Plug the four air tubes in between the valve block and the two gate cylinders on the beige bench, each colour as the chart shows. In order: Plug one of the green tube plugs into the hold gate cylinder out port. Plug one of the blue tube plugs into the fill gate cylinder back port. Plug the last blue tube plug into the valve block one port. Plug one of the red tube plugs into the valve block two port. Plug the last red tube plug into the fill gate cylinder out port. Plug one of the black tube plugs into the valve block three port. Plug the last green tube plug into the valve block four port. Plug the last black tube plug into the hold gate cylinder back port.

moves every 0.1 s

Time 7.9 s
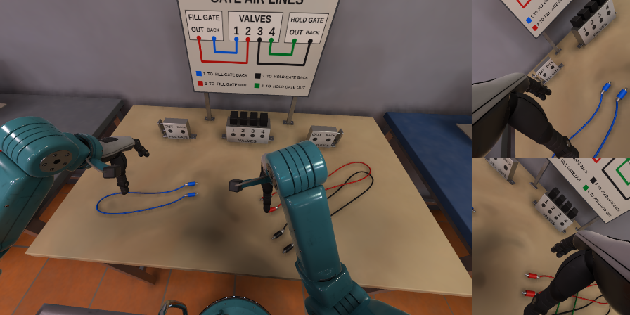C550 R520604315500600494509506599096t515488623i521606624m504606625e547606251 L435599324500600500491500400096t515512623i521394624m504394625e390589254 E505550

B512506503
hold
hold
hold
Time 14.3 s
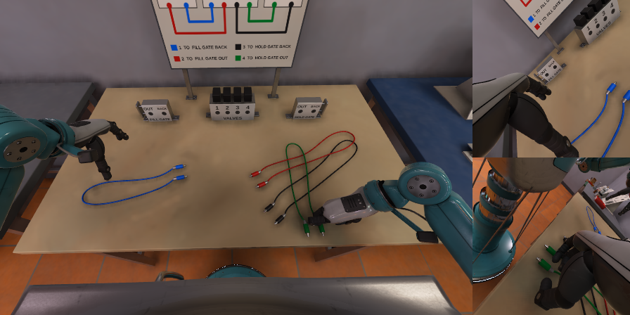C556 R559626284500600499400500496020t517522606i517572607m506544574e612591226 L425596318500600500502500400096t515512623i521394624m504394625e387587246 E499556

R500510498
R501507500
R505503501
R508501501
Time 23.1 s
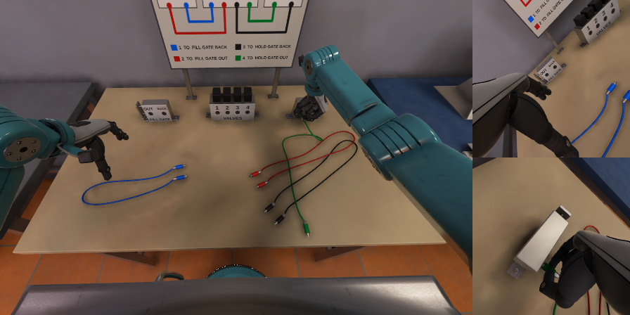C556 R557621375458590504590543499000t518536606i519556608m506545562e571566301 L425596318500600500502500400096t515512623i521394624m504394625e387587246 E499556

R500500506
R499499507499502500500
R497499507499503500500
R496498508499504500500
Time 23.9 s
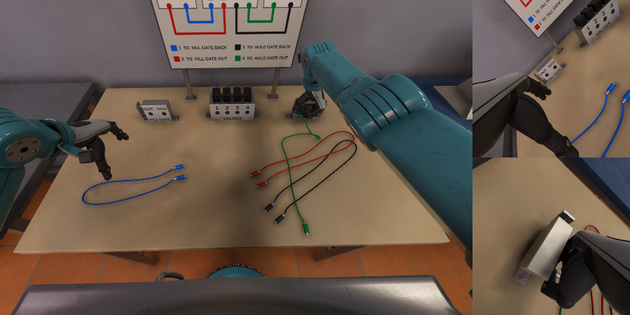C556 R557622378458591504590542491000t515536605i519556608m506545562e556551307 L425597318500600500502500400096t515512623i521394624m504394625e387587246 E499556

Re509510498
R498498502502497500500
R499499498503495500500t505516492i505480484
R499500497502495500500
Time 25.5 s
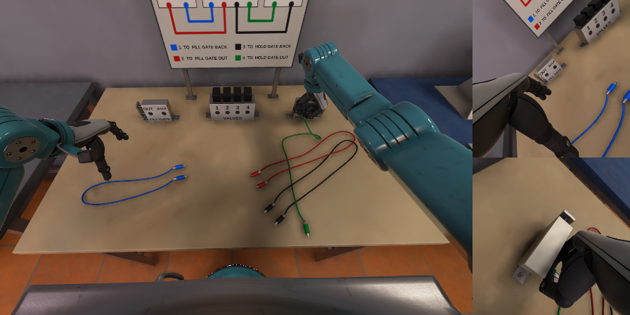C556 R557621377458590505590543497000t518536606i519556608m506545562e567562303 L425596318500600500502500400096t515512623i521394624m504394625e387587245 E499556

hold
hold
hold
R499500498t502510496i503487491
Rt500502500i500497499
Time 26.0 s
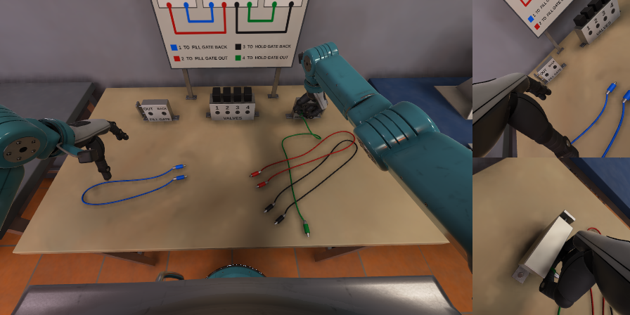C556 R557621377458590505590543497000t518536606i519556608m506545562e568563303 L425596318500600500502500400096t515512623i521394624m504394625e387587245 E499556

R499500498t500499500i500501500
R498500498t500498500
Rt500498499i500502499
R499500499t500497500i500502499
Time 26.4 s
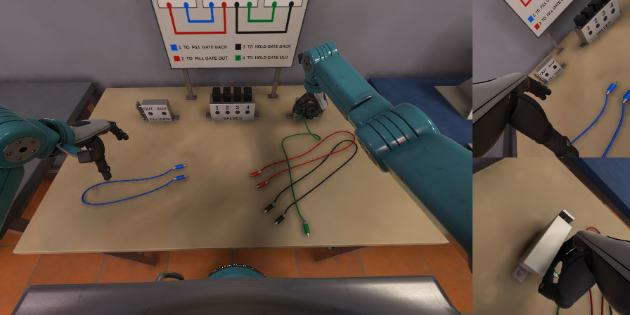C556 R557621377458590505590543497003t518534606i518558608m506545562e568563303 L425596318500600500502500400096t515512623i521394624m504394625e387587246 E499556

R501494498t499493501i499508499m500499503
R502487496t499495501i499508499m500499506
R503480492499499500500t499498500i499506500m500500507
R503475486i500501500m500500506
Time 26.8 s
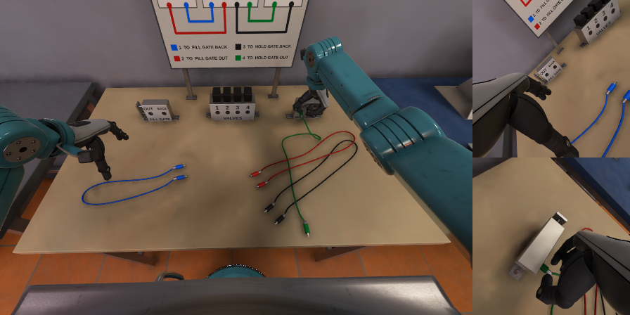C556 R558616375458590504590543497012t518528607i517566607m506544568e572564302 L425596318500600500502500400096t515512623i521394624m504394625e387587246 E499556

R501471477498497500500m500500506
R499469471497495500500
R498473475498496500500m500500503e522500494
R498480482498497500500e523490497
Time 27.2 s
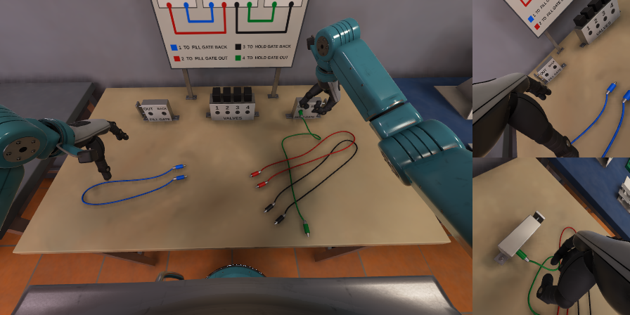C556 R558604365458591501591542501010t517529606i518565607m506544573e581567298 L425596318500600500502500400096t515512623i521394624m504394625e387587246 E499556

R499490489m500500501e516489500
hold
hold
hold
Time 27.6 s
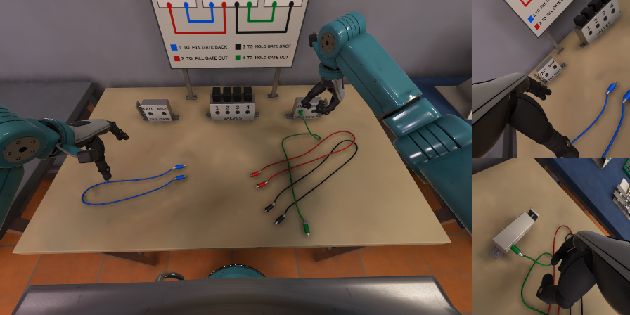C556 R557601362458591499591542502010t517529606i518565607m506544574e585565298 L425596318500600500502500400096t515512623i521394624m504394625e387587246 E499556

Lm500501500
Li498500500m500515500
Li496500500m500547485
Li495500500m501556465
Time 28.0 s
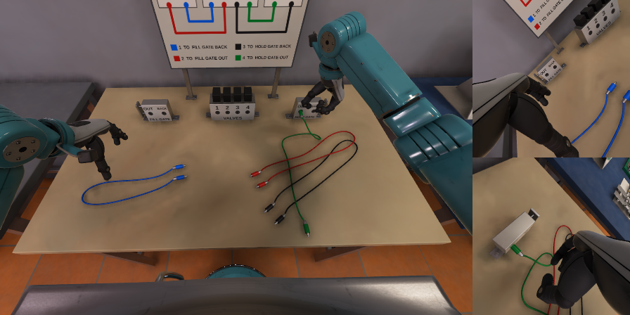C556 R557601362458591498591542502010t517529606i518565607m506544574e585564298 L425596318500600500502500400087t515512623i519395624m504425620e387587246 E499556

Li496500500m502544453
Lm502520462
hold
hold
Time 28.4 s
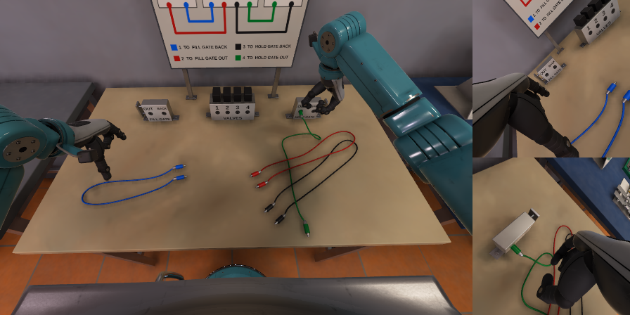C556 R557601362458591498591542502010t517529606i518565607m506544574e585564298 L425596318500600500502500400071t515512623i516395624m506456575e387587246 E499556

hold
hold
L502499503502501500500
L506497507504501500500
L511494512507502500500e501499506
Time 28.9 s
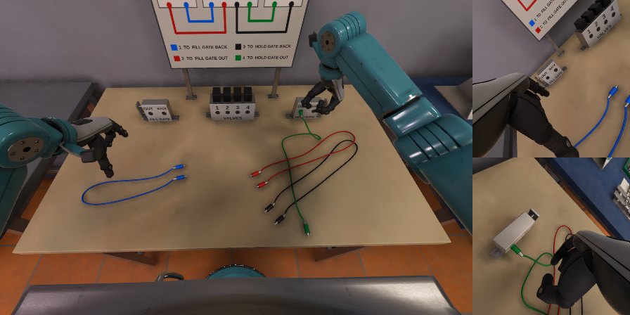C556 R557601362458591498591542502010t517529606i518565607m506544574e585564298 L427595320500600504501504400071t515512623i516395624m506457575e387587246 E499556

L515491516509504500500e501497508
L519487520512506500500e502498510
L525484523515507499500e503499512
L530480526519509500500e503498514
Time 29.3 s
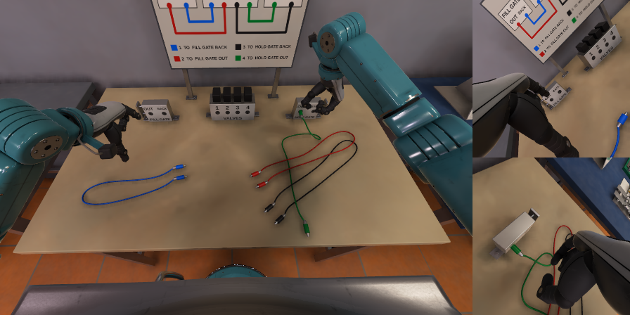C556 R557601362458591498591542502010t517529606i518565607m506544574e585565298 L436590330501597523492523403071t515512623i516395624m506457575e388586251 E499556

L534476527521511502500e503497516
L537472526524514504500e503495517
L541469525527517507500e503493518
L543467523531520513500e503492518
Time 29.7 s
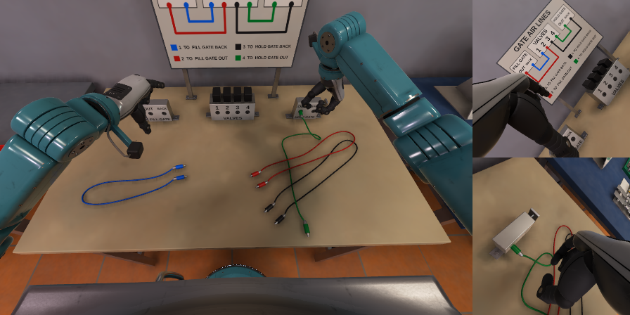C556 R557601362458591498591542502010t517529606i518565607m506544574e585565298 L452577342502583556469554422071t515512623i516395624m506457575e390584259 E499556

L544466520534522520500e502489519
L543468516537523528500e500487518
L543471510541524535500e499485517
L543477504545524541500e497484516
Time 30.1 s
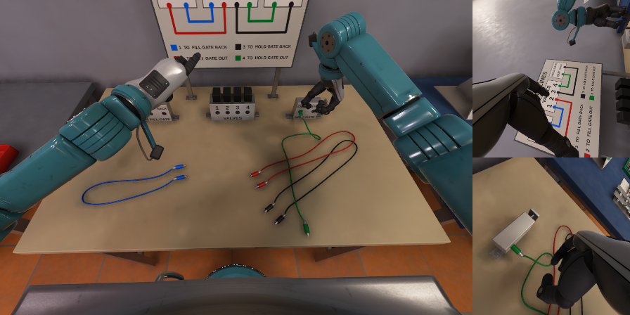C556 R557601362458591498591542502010t517529606i518565607m506544574e585564298 L471562350499540592423558474071t515512623i516395624m506457575e391579267 E499556

L544485497548523546500e497482515
L545496488551523550500e497481514
L546509478554525552500
L544523468555528553500
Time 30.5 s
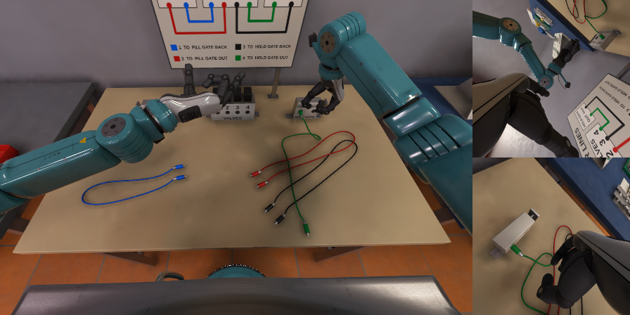C556 R557601362458591498591542502010t517529606i518565607m506544574e585564298 L491559343529474592404487527071t515512623i516395624m506457575e390572273 E499556

L540536459555532551500
L534546451555536549500
L526552444553541547500
L516553442551545544500
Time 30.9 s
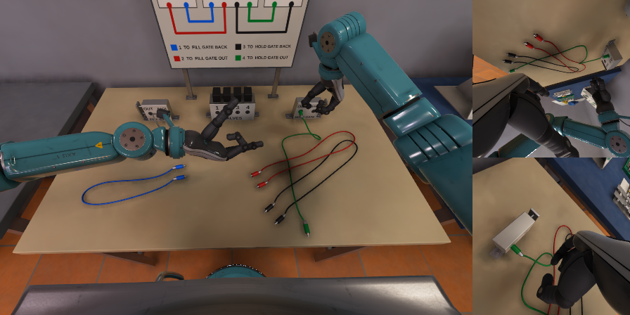C556 R557601362458591498591542502010t517529606i518565607m506544574e585564298 L507578319590465527459412522071t515512623i516395624m506457575e389562280 E499556

L505551446547547542500
L493546457542545540500e515463526
L483539472538541538500e518458526
L474532487536536536500e519459522
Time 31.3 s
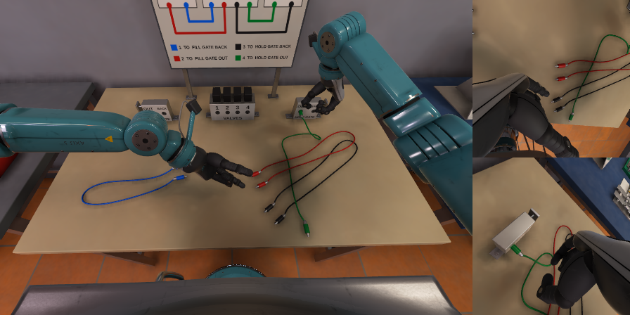C556 R557601362458591498591542502010t517529606i518565607m506544574e585564298 L503599300589524462513405471071t515512623i516395624m506457575e395547290 E499556

L468524501534531535500e520460518
L464516513533526534500e519461514
L463508523531523532500e517463510
L464500529529519529500e517464507
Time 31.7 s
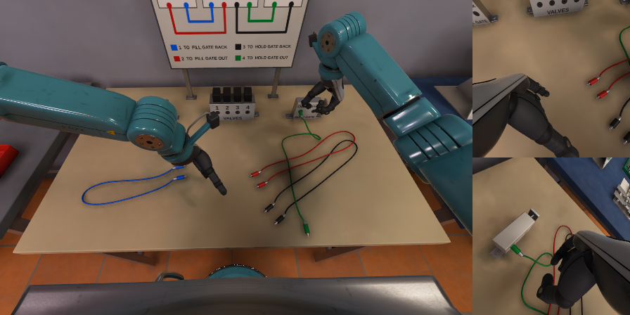C556 R557601362458591499591542502010t517529606i518565607m506544574e585565298 L486608307549578460532442425071t515512623i516395624m506457575e402531296 E499556

L466493532527516527500e517467505
L470488531524513524500e516471503
L475484529521510521500e514474501
L480482525518508517500e511479500
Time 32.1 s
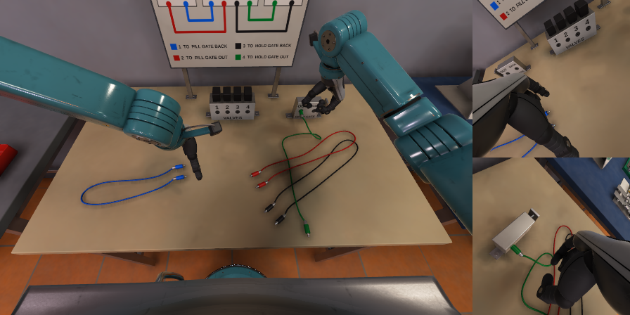C556 R557601361458591498591542502010t517529606i518565607m506544574e585565298 L472602321514598485529482406071t515512623i516395624m506457575e408518296 E499556

L484484520515506513500e510483499
L488488515511504510500
L493491510507503507500
L497495505504502504500
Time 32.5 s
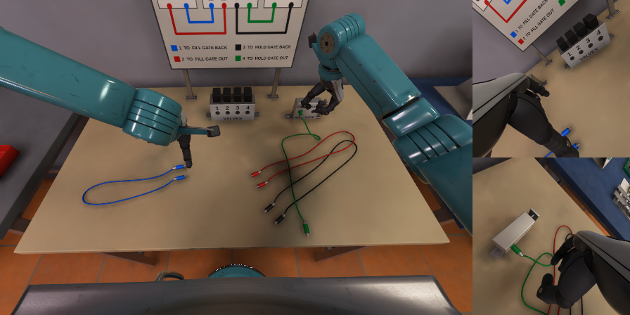C556 R557602362458591498591542502010t517529606i518565607m506544574e585565298 L467598327500600499525499403071t515512623i516395624m506457575e410513296 E499556

hold
hold
L497502498t500498501i500507502
L494505495t500493501i500513501
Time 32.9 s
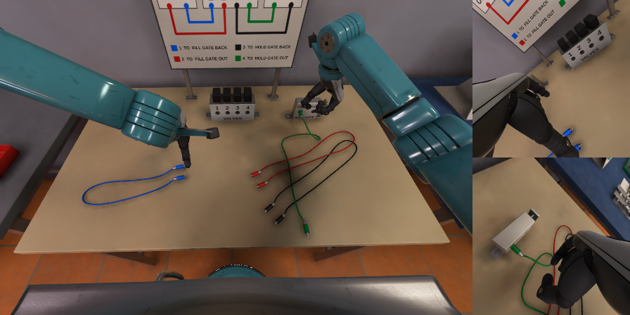C556 R557602362458591498591542502010t517529606i518565607m506544574e585565298 L466599327500600500525500403069t515512623i516398625m506457575e410513296 E499556

L490508492t500489501i500516498
L488510491t500487501i500512495
L487512490t500489501i500511488e486512498
L487512490i501512484e483519496
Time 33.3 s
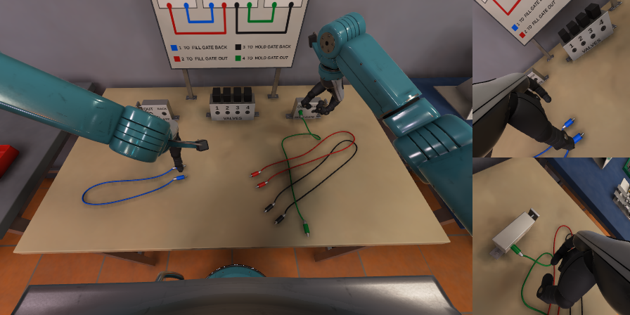C556 R557601362458591498591542502010t517529606i518565607m506544574e585564298 L461603323500600500525500403045t515497626i516417617m506457575e406516295 E499556

L487512490t500498498i501511488
L487512490t500496494i501510494
L488513490t500492487i500502499e487515495
L489514491t500489483i500504500e484521494
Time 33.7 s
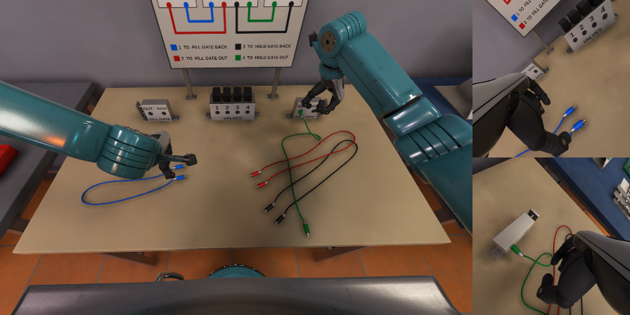C556 R557601362458591499591542502010t517529606i518565607m506544574e585565298 L456608318500600500525500403033t516490617i517427608m506457575e399522293 E499556

L490515492500499500500t500490486e487520495
L491516492t501490492e490521495
L492517492t500500502i501503499e488521494
L493517493t500493499i501508497m500500497e489520494
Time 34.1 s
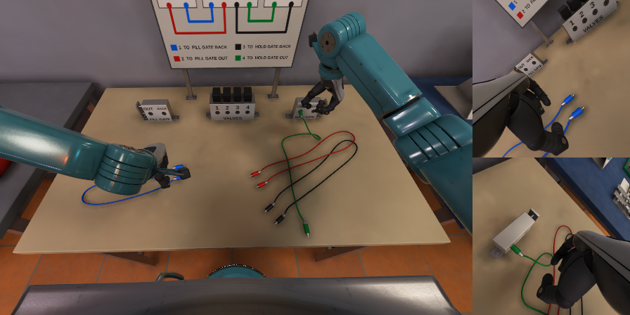C556 R557601362458591498591542502010t517529606i518565607m506544574e585565298 L452615315500600500525500403023t516481609i517430608m506457575e394532290 E499556

L496518495t500497499i500499500m500500499e498515499
L500518498t500495496i500503499
L503515500t501499499i499495501m500500502
L503511500m500500501
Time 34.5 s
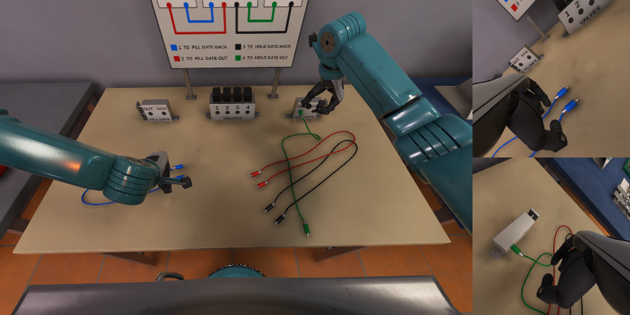C556 R557601362458591498591542502010t517529606i518565607m506544574e585564298 L452622314500600500525500403018t516477606i517431607m506457574e395537291 E499556

L502506500
hold
hold
hold
L503501501
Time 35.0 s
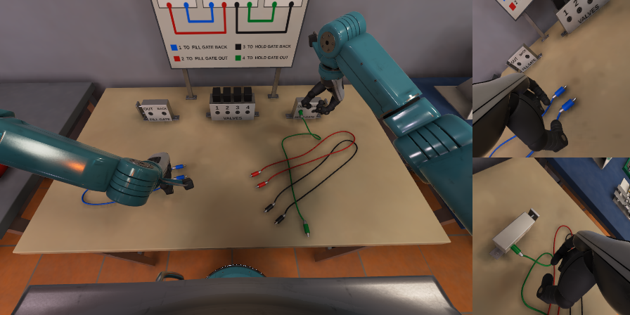C556 R557601362458591498591542502010t517529606i518565607m506544574e585564298 L453623314500600500525500403019t517477607i517429607m506457574e396538291 E499556

L506502502
L510505502500501499500
L512507502
L508509502
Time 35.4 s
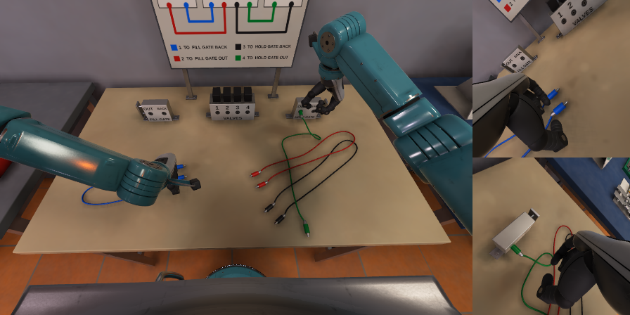C556 R557601362458591498591542502010t517529606i518565607m506544574e585564298 L457625315501600500525500403019t517477607i517429607m506457574e399540293 E499556

L504509501
L501508500
L500506500
L501504496
